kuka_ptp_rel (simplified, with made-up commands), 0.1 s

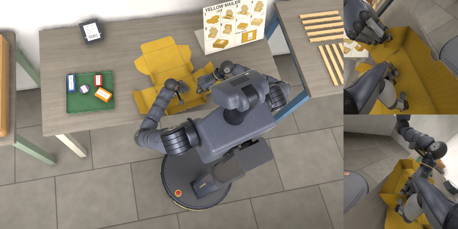R joints 13 44 -38 119 72 -66 -42, 348 -108 67, -3 9 -100, 9 99 9, 0, tips 19 37 106, 20 51 107, 7 45 63, -10 42 56, -22 41 51. L joints 23 19 -51 100 41 -74 -37, 411 5 3, 11 16 -98, -6 99 16, 30, tips 15 -16 107, 16 -79 107, 6 -43 74, -10 -41 66, -21 -39 59. Torso joints 741. Base. Camera -159 426 1534, 29 -20 -94, -42 -90 6

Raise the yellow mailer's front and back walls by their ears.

R: PTP_REL {A1 1.16, A2 -0.73, A3 -0.07, A4 -2.06, A5 0.84, A6 -0.51, A7 -1.10}
L: GRIP(36.5)
L: SET_index({index_x 0.8, index_y 1.4, index_z 0.0})
